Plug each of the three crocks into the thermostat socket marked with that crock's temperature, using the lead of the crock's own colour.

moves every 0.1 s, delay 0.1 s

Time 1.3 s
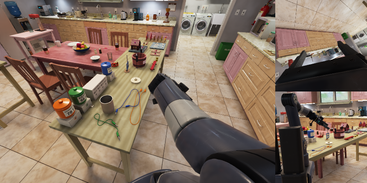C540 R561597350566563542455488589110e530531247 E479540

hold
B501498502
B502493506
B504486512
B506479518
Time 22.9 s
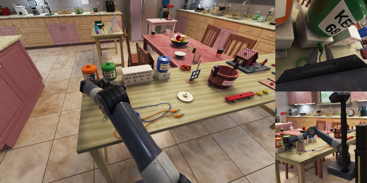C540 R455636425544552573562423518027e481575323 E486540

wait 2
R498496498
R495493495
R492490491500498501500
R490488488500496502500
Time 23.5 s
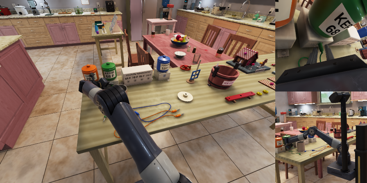C540 R453635424544552573562423518027e481575322 E486540

R490488485499492503500
R492490483498489503500
R494492482497486503500
R495494481496483504500
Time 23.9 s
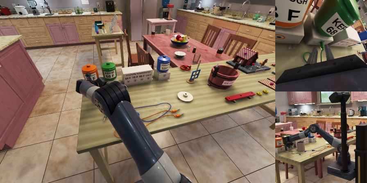C540 R448630418531555578561426528027e485562314 E486540

R497495481496482505500
R498494482496483504500
R497495482495483503500
R497495481495482503500
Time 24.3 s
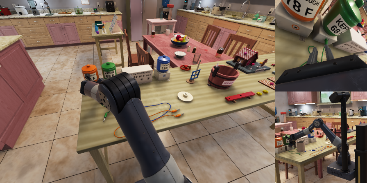C540 R446628410506561579555432548027e494551307 E486540

R497494480495482503500
R497494480495482503500
R498496481494483502500
R499497482494483501500
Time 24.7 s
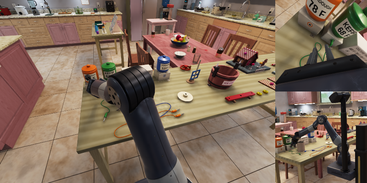C540 R445627401483567572543439567027e502543302 E486540

R498497485494482501500
R499498487494482501500
R499499488495483500500
R499500489495482500500
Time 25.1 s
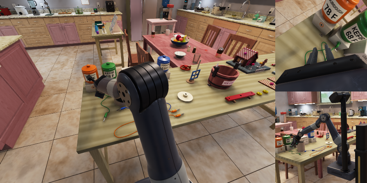C540 R444626395465572559524446580027e508541300 E486540

R499499489494482500500
R499499489494482499500
R499499488494482499500
R499499488495482499500
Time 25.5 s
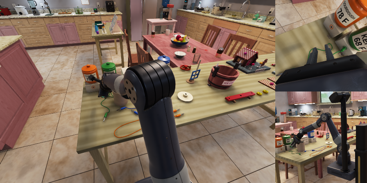C540 R443626390452577542501453588027e510541302 E486540

R500500488495482498500
R501500489495482497500
R501500489495482497500
R501500489495482497500
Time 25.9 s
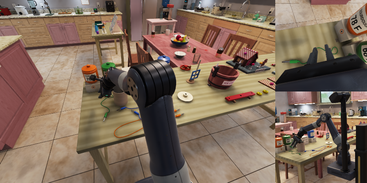C540 R443626385445581521475460588027e511542306 E486540

R502500489495482497500
R502499489496483497500
R502499489496483496500
R503500489496483495500
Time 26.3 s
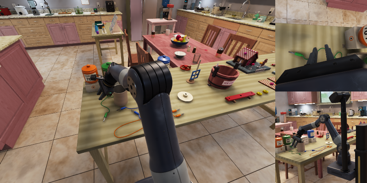C540 R443625381446584503453467582027e510544309 E486540

R503500489496482496500
R504501489497482496500
R505502489497482496500
R505503490497483496500
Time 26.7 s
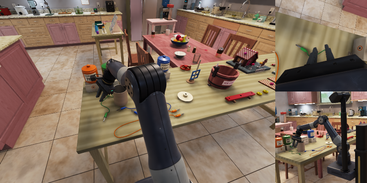C540 R444626376454587483429476566027e507549315 E486540

R506504490498482495500
R506504490498482496500
R506504490498482496500
R507505491498482496500
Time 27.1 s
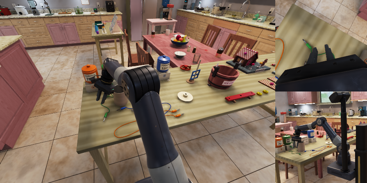C540 R447628372467589468412483544027e504554318 E486540

R507505491499483495500
R507504491499482495500
R507504491499482495500
R508505492500482495500
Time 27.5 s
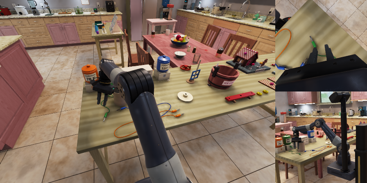C540 R449630368483590460402490519027e500557321 E486540

R508505492500482496500
R507504492500482496500
R507503493501484496500
R506503494501487496500
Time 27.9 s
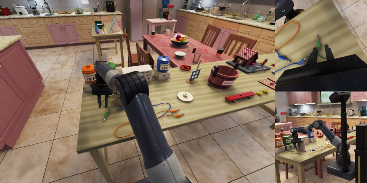C540 R452632366498590457400495495027e497559321 E486540

R504502496501491497500
R503501498500494499500
R502499499500497500500
hold
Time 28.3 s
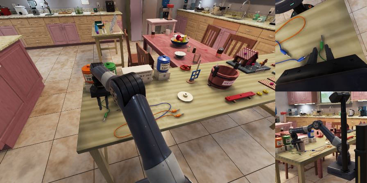C540 R454634364508591459402500479027e495560320 E486540

R501499499
hold
R501500499
R501503498
R502508497
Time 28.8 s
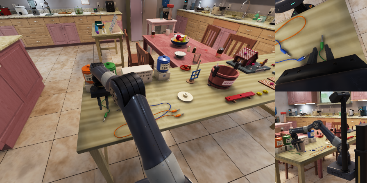C540 R454634364508591459402500479027e495560320 E486540

R502515495
R502519494500499499500
R502518495
R501514496500500500500
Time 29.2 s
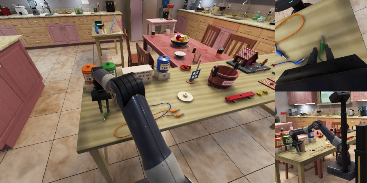C540 R454641362510591459402500478027e494561320 E486540

R500510497
R498506497
R496503498
R495501498
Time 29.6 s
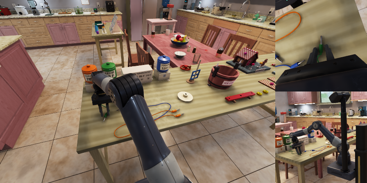C540 R453645361509591459402500478027e493561320 E486540

R496500498
hold
R500499499
R501499499500500500495
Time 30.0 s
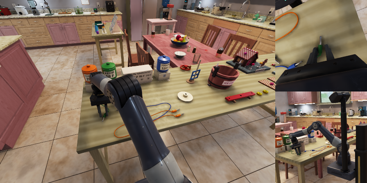C540 R452646361510591459402500478027e493562320 E486540

hold
R501499500
R501499500500500500495
hold
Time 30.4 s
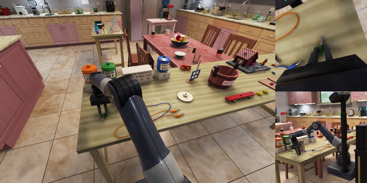C540 R452646361510591459402501478018e492562321 E486540

R501499499500500501495
hold
R501499499500500500496
hold
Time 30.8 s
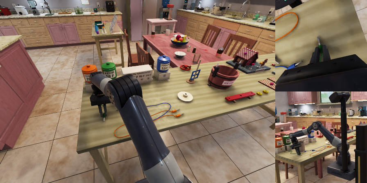C540 R452646361509591459402500478013e493562320 E486540

R501500499500500500496
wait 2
R501495500
R501490500
R500484500501502500500
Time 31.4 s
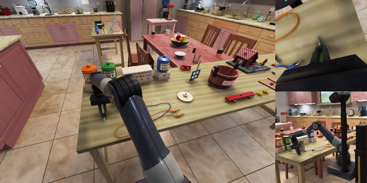C540 R452645361509590458402500478013e493562320 E486540

R500480501500504500500
R500479505500507500500
R499482509500511500500
R498486511500515500500
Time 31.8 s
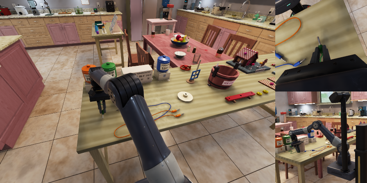C540 R451638362507591458401501484013e494560320 E486540

R498490512500517501500
R498491513500518501500
R498492514500518500500
R497493514500518500500
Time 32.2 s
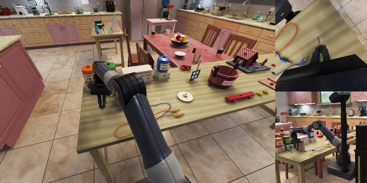C540 R450633368496591458400500509013e496561322 E486540

R497493514500519501500
R498493512500519501500
R498494510500519500500
R499496508500518500500
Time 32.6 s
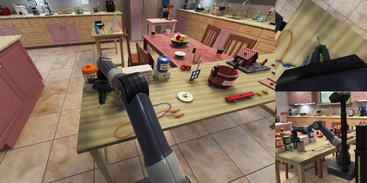C540 R448630374483590461408500540013e499562324 E486540

R500498507501518500500
R500499506501518500500
R500498506500518500500
R500498506500518500500
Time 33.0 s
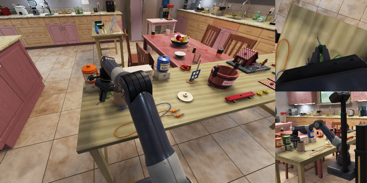C540 R447629378474591467423501564013e502559323 E486540

R501499506500519500500
R501498506500519500500
R500498507500518500500
R500499509500518500500
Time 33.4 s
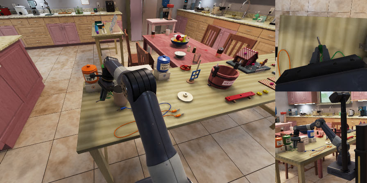C540 R447629381466591476444501583013e504556321 E486540

R500499511500518500500
R500500513501518500500
R500501516501519500500
R501501519501519501500
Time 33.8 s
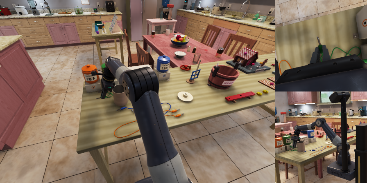C540 R447629385461591485466501594013e505555321 E486540

R501502521501518501500
R501501521501518501500
R501500521501518500500
R505496520500518500500
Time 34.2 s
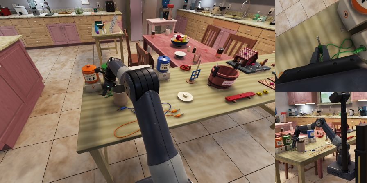C540 R447630396458591498497500600013e506556322 E486540

R509492521500519501500
R514486521500519501500
R518482521499518501500
R520480521499518501500
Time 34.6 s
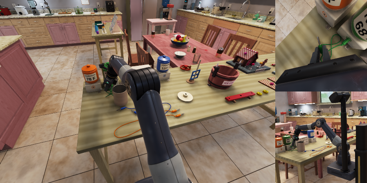C540 R451626405459591510526501597013e508556323 E486540

R521481519499518501500
R521483516498518502500
R521487514498518502500
R521493511498518502500
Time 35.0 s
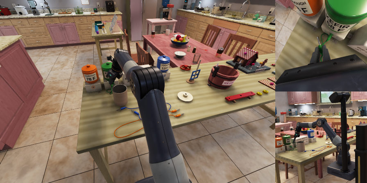C540 R460619414461590518551505586013e512555324 E486540

R520497508499518502500
R520501506499518502500
R522503506498518503500
R522506505498518503500
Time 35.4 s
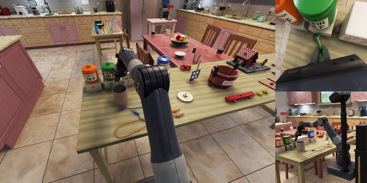C540 R468619418464590526573509568013e515553322 E486540

R522508504498518502500
R522509503498518502500
R521508503498518503500
R519507503499516503500
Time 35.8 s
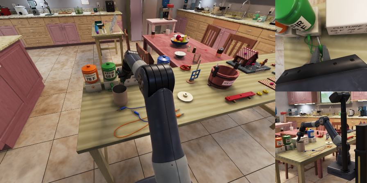C540 R477622420469590532587513548013e517551321 E486540

R517506503499513502500
R512505501499510501500
R508502500500506500500
R504500500500503500500
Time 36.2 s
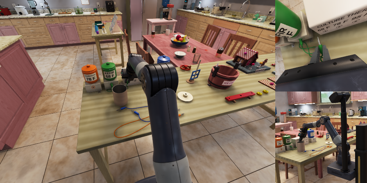C540 R484626421473589536594517528013e519550320 E486540

hold
hold
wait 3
R500499498
hold
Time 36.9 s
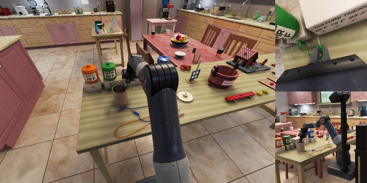C540 R484626422474589537595517527013e519550320 E486540

hold
hold
R502504501500500501500
R504510503500500503500
R506517506499499504500
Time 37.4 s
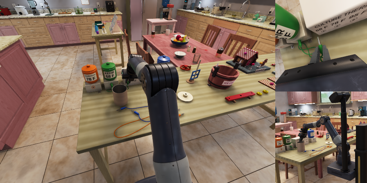C540 R484627422473589537595518527013e520551321 E486540

R507521508499499505500
R505519509499500505500
R504514508500500504500
R502507508500500502500
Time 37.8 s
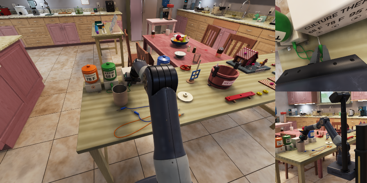C540 R487635426466587535593525527013e522556327 E486540

R499502508
R498500509
R497499510
R497498511
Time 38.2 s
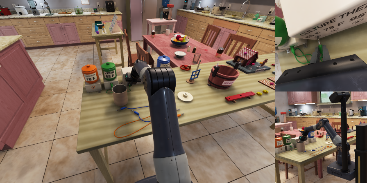C540 R486637430466587535593526527013e521560331 E486540

R497499509
R498499508
R498499507
R499499505502501501500
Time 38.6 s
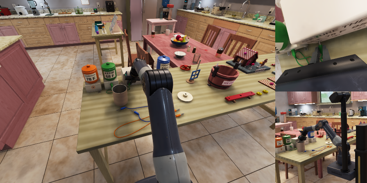C540 R485637433466588534593526527013e520562333 E486540

R499499504
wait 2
R498499507503500501492
R497499510504500501500
R496500513504501501500
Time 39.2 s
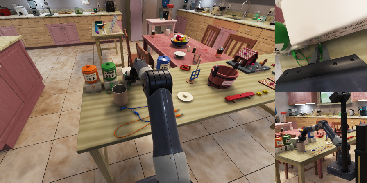C540 R485637434465587534593526527013e520563334 E486540

R495500515503502501500
R496500515
R496500514
hold
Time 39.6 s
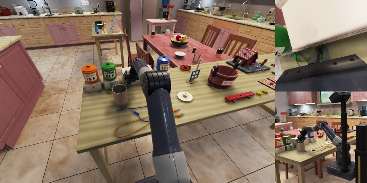C540 R484637437465588534593527526012e520566336 E486540

R497500511
hold
hold
R498500508504500501500
R499500504503500500500
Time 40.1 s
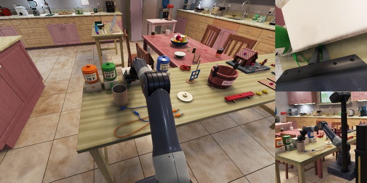C540 R484637437465588533593527526012e520566336 E486540

R500500501
R500499498502500500500
R501499498
hold
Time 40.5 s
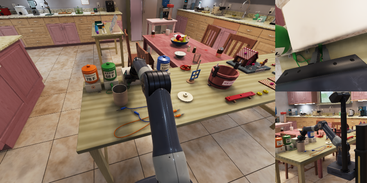C540 R484637436466587534593526527012e520565334 E486540

hold
R501499498501500500515
hold
hold
hold
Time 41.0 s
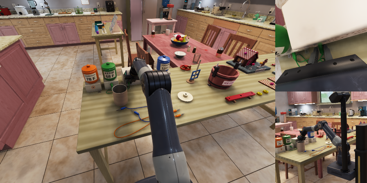C540 R485637435466587535593526527027e520564334 E486540

hold
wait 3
R501496499
R503491497
R506487494500498500500
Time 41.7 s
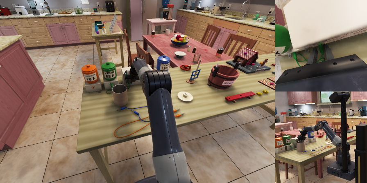C540 R485635435466587535593526527027e520563333 E486540

R508486490500496500500
R509488486502492499500
R509490482503489499500
R508496480503486499500
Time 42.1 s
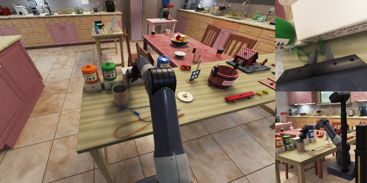C540 R488630429463587533589524538027e523558329 E486540

R508501478503483498497
R508503478504483498500
R508503477504483499500
R507503476504482499500
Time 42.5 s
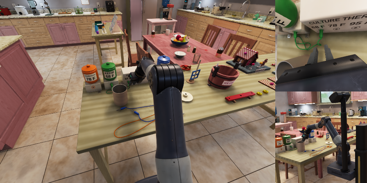C540 R492631420456586528577520561024e526552324 E486540

R507503477504482499500
R508502477504482500500
R508503477504482500500
R508503476504483500500
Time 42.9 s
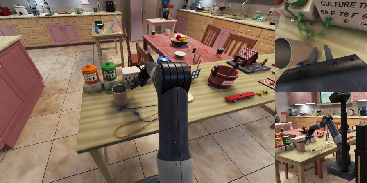C540 R494633411451584522560515578024e529550321 E486540

R508503477503483500497
R508502476503482501497
R508503477504482501500
R507503477504482502500
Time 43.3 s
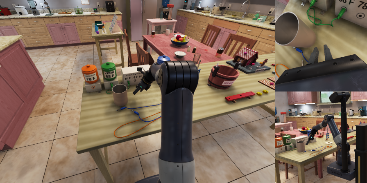C540 R498634402445583513538511592021e532547318 E486540

R507503476503482502500
R508502476503482502500
R508502476504482502500
R508503476503482502500
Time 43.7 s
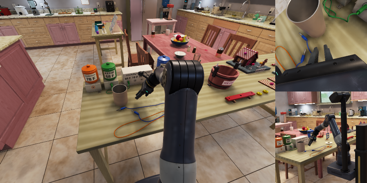C540 R501635391440580502511506599021e534546317 E486540

R508503476503483502500
R507503479502484502500
R507502481502486502500
R505502487501490502500
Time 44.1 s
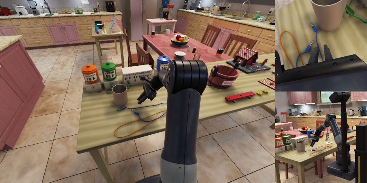C540 R504637381438578489484501599021e536546316 E486540

R503500492501494501500
R501500496
hold
hold
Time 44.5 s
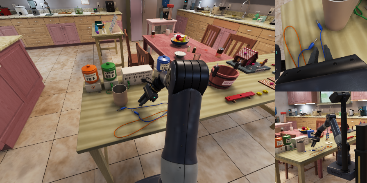C540 R505637379438578487478500598021e537545316 E486540

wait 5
R500503500
R499507500
R498512500
R497515499500499500500
